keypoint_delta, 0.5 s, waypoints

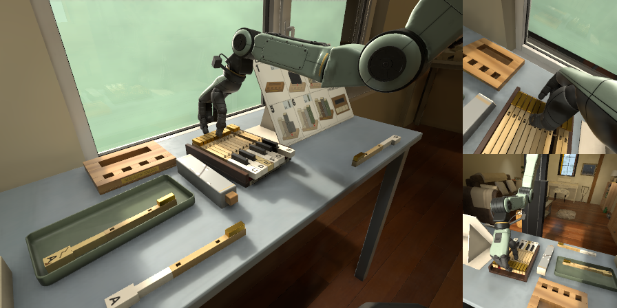R -68 303 717, -6 94 -34, -68 21 70, 26, tips 19 25 149, 20 88 150, 8 52 89, -13 48 80. Base. Camera 373, -2 47 88, 100 3 0

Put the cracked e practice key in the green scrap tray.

R500514500497502503503500497t500502500i500498500m500500499r500500500 B500500500
